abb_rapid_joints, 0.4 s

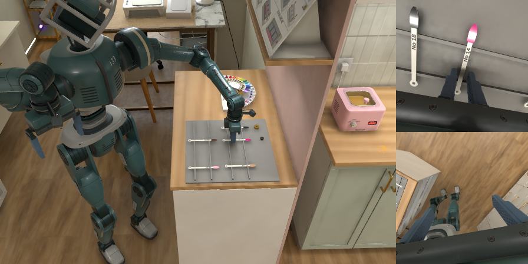R joints -15 132 41 98 -46 100 -147, 375 -300 506, 0 0 -100, 0 -100 0, 110. L joints 29 64 -47 87 68 -75 62, 417 436 30, 0 0 -100, 70 -71 0, 20. Torso joints 489. Base. Camera 1137 -554 1191, -51 53 -68, 73 68 -1
T_ROB_R: MoveAbsJ [-15.5,132.1,41.0,98.5,-46.5,99.8,-146.5], vmax, fine, tool0;
T_ROB_R: g_MoveTo 110.0;
T_ROB_L: MoveAbsJ [29.4,64.1,-46.8,87.5,67.6,-75.2,61.5], vmax, fine, tool0;
T_ROB_L: g_MoveTo 19.9;
Set_torso [489.1];
Set_base [0.0,0.0,0.0];

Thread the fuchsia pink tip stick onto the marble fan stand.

T_ROB_L: MoveAbsJ [29.2,63.8,-46.9,87.1,67.3,-74.9,61.4], vmax, fine, tool0;
T_ROB_L: g_MoveTo 0.0;
Set_base [-0.2,0.0,0.0];
